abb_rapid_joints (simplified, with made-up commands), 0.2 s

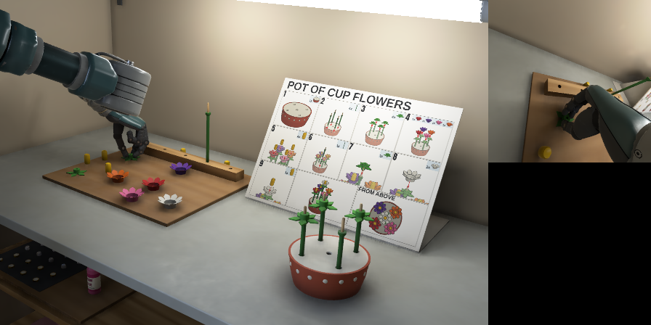R joints 60 35 -78 83 30 -88 100, 623 -199 30, -1 0 -100, 64 -77 0, 8, tips 15 33 124, 24 55 126, 6 57 125, -9 40 60, -21 39 54. Torso joints 753. Base. Camera -699 -898 543, 90 26 -34, 29 -96 3
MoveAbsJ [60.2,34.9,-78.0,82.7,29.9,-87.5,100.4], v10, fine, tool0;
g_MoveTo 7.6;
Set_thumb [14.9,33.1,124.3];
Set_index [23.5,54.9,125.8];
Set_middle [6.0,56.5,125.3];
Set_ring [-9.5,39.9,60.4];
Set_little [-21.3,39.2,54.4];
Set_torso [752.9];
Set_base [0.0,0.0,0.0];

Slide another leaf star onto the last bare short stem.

MoveAbsJ [61.5,38.9,-77.7,87.8,31.9,-90.0,100.9], v150, fine, tool0;
g_MoveTo 0.0;
Set_thumb [15.1,40.0,122.5];
Set_index [22.7,51.2,124.6];
Set_middle [6.0,53.1,123.6];
Set_ring [-9.5,40.8,59.0];
Set_little [-21.2,40.1,53.9];
Set_torso [751.9];
